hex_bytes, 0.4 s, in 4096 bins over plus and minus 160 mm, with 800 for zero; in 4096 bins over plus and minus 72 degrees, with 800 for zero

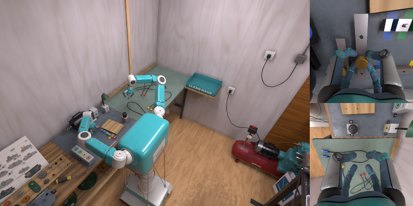R -219 1073 1335, -22 97 12, -23 -17 96, 34, tips 0 -24 123, 24 0 123, 0 23 123, -24 0 123. L -546 1328 1104, 0 100 0, 98 0 22, 28, tips 0 21 122, 21 0 122, 0 -21 122, -21 0 122. Base. Camera 2226, 2 65 76, 100 -4 0

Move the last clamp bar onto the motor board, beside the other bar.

800800800800800800BBC80080080080080080080080080080080080080780386A800800800E4F800800800800800800800800800800800800800800800
